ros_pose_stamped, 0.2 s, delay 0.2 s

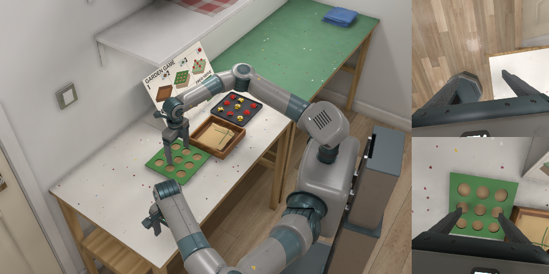R 667 -64 55, 0 0 -100, -20 -98 0, 109. L 446 412 172, 0 0 -100, 97 -24 0, 128. Base. Camera 26 1073 1390, 29 -66 -69, -92 -39 -2
right_pose: {position: {x: 0.6670, y: -0.0638, z: 0.0550}, orientation: {x: 0.995, y: -0.099, z: -0.001, w: 0.002}}
right_gripper: {position: 0.1088}
left_pose: {position: {x: 0.4461, y: 0.4116, z: 0.1720}, orientation: {x: 0.787, y: 0.617, z: 0.001, w: 0.002}}
left_gripper: {position: 0.1280}
base: {forward: 0.0000, left: 0.0000, turn_left: 0.000}

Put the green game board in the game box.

right_pose: {position: {x: 0.6663, y: -0.0635, z: 0.0214}, orientation: {x: 0.995, y: -0.099, z: 0.000, w: 0.001}}
left_pose: {position: {x: 0.4460, y: 0.4116, z: 0.1720}, orientation: {x: 0.787, y: 0.617, z: 0.001, w: 0.001}}
base: {forward: -0.0001, left: 0.0001, turn_left: 0.000}
